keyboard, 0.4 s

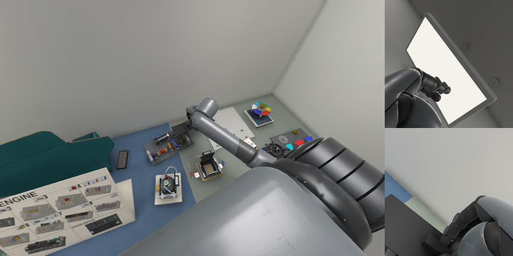R 1 604 480, 1 100 1, -45 0 89, 9, tips 17 33 123, 25 59 124, 6 59 124, -13 42 57. L -417 -138 53, 39 -76 53, 87 48 5, 96, tips 17 13 122, 29 -106 123, 6 -107 125, -18 -107 121. Base. Head -30 54. Camera 1576, 0 81 59, 100 0 0

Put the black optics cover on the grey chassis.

R> a70 r11 s61 q3 x9
